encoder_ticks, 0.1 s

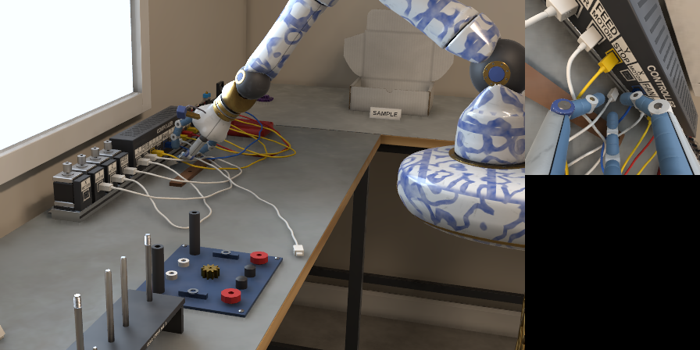R joints 9 51 6 96 36 -14 26, 724 -82 41, 69 -16 -71, 16 -92 35, 27, tips 0 -21 147, 19 11 147, -19 11 147. Torso joints 583. Base. Camera 111 1491 527, 25 -92 -31, -96 -27 2
2154,2626,2114,3137,2463,1890,2344,27,0,-21,147,19,11,147,-19,11,147,583,0,0,2048

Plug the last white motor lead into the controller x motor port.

2160,2633,2121,3130,2453,1892,2343,27,0,-22,147,19,11,147,-19,11,147,583,0,0,2048
